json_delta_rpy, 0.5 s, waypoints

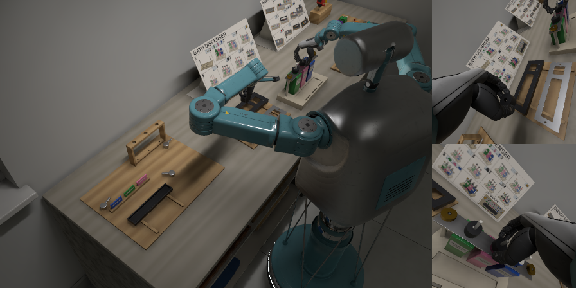R 641 -270 165, 0 0 -100, 96 29 0, 34, tips 15 22 125, 23 71 125, 7 72 126. L 480 170 227, 0 0 -100, -98 20 0, 25, tips 15 -28 124, 23 -68 125, 6 -68 124. Base. Camera -466 845 1139, 61 -35 -72, -49 -87 1

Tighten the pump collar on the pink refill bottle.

{"right": {"position": {"x": -0.9, "y": 0.5, "z": -2.0}, "rotation": {"roll": 0.0, "pitch": 0.0, "yaw": -0.2}, "grip": 0.34, "thumb": {"thumb_x": 0.1, "thumb_y": 2.4, "thumb_z": 0.0}, "index": {"index_x": 0.0, "index_y": -2.0, "index_z": 0.0}, "middle": {"middle_x": 0.0, "middle_y": -2.5, "middle_z": 0.0}}, "left": {"position": {"x": 0.3, "y": -0.1, "z": -0.2}, "grip": 0.10, "thumb": {"thumb_x": 1.1, "thumb_y": -18.9, "thumb_z": -5.9}, "index": {"index_x": -1.9, "index_y": 10.6, "index_z": -2.7}, "middle": {"middle_x": 0.6, "middle_y": 9.6, "middle_z": -3.1}}}
